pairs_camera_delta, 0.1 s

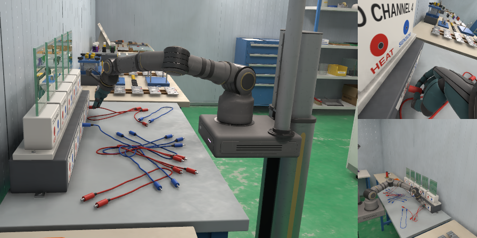R -352 -39 1645, -47 88 -3, -2 3 100, 1, tips 9 29 90, 16 47 91, 5 38 53. Base. Camera 439, 5 -96 -26

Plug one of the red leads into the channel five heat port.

position x=-8 y=-1 z=-2 rotation rx=+15.4 ry=-0.4 rz=+2.4 grip=-1 thumb thumb_x=+7 thumb_y=+19 thumb_z=-10 index index_x=+4 index_y=-18 index_z=-13 middle middle_x=+0 middle_y=+0 middle_z=+0 | base forward=+0 left=+0 turn_left=+0.0
